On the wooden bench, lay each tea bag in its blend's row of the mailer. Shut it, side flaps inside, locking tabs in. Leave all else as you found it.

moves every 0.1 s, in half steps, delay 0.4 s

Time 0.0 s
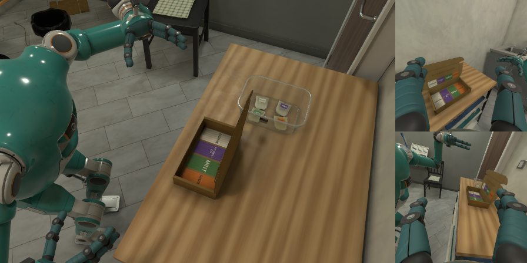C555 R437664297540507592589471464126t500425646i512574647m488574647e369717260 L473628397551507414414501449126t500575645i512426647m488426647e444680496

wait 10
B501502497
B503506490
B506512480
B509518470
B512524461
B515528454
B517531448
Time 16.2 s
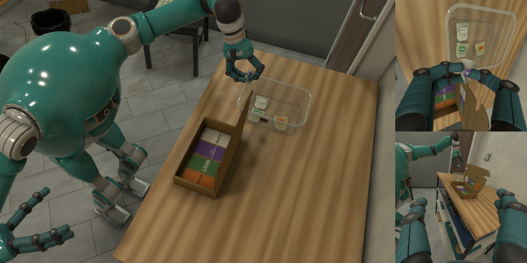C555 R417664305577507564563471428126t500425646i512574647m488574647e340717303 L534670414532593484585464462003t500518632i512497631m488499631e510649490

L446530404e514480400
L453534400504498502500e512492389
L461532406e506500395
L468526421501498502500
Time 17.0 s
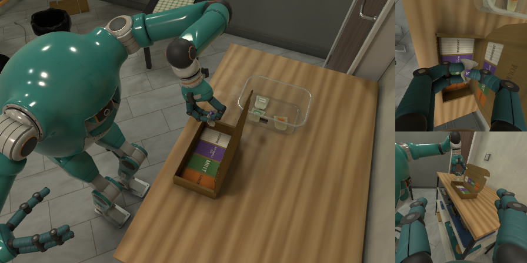C555 R418664305577507564563471428126t500425646i512574647m488574647e340717303 L506680380532594487587465464003t500518632i512497631m488499631e514641458

hold
hold
hold
hold
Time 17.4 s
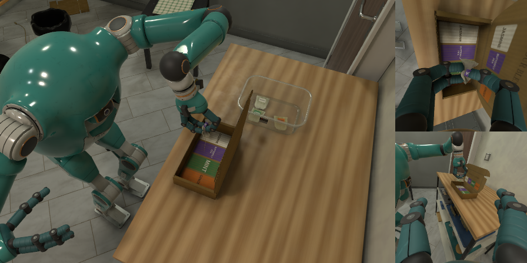C555 R417664305577507564563471428126t500425646i512574647m488574647e340717303 L503682374532594487587466465003t500518632i512497631m488499631e513642449

hold
hold
hold
hold
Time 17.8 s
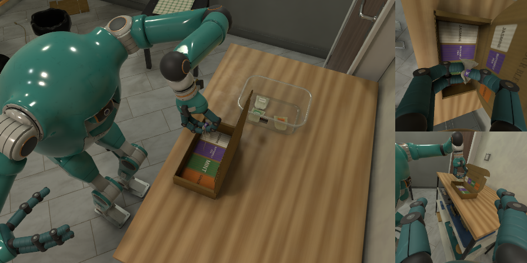C555 R417664305577507564563471428126t500425646i512574647m488574647e340717303 L504682374532594487587466465003t500518632i512497631m488499631e513642449

L502508499503500505500
L508518498505500511500
L514536496508500521500
L519550493513502529500
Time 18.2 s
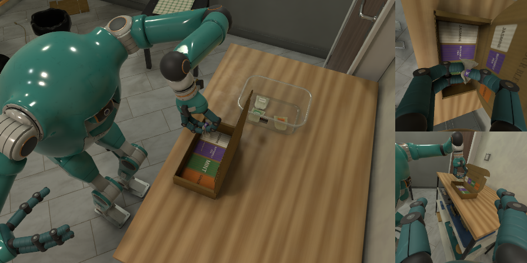C555 R417664305577507564563471428126t500425646i512574647m488574647e340717303 L504682374532594487587466465003t500518632i512497631m488499631e513642449

L521556492514502534500
L521556492513502532500
L518550496508502521500
L512544497504500510500
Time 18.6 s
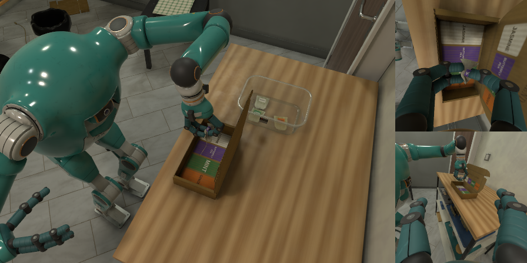C555 R417664305577507564563471428126t500425646i512574647m488574647e340717303 L505688373521597492590478463003t500518632i512497631m488499631e514645449

L506536499
L503530498501500502500t500490494
L502520499t500492495i500501498m500500498
Lt500497497i500492500m500491500
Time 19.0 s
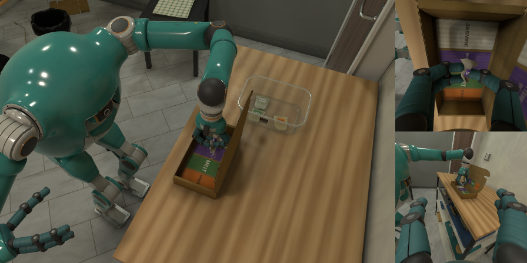C555 R418664305577507564563471428126t500425646i512574647m488574647e340717303 L509699372501600500592499461003t500518632i512497631m488499631e515653446

Lt500501498i500486500m500485501
L500500500t500501498i500487500m500486500
Li500490499m500488499
Li500496500m500495500
